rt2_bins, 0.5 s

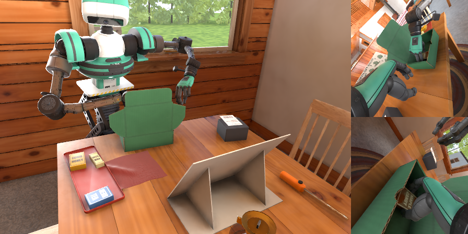R 460 10 24, 34 -12 -93, 32 95 0, 52, tips 14 12 124, 23 79 125, 6 81 125, -10 43 56, -22 42 51. L 438 211 144, 22 -11 -97, -33 93 -18, 31, tips 15 -24 125, 23 -70 125, 7 -70 125, -10 -40 66, -21 -39 60. Base. Camera 1284 -562 607, -68 59 -44, 64 77 4

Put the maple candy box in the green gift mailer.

0 128 128 128 128 128 128 79 127 119 128 128 136 128 128 135 128 128 127 130 128 127 129 128 128 128 128 128 128 172 128 128 128 128 128 128 128 128 128 128 128 128 128 128 128 128 128 128
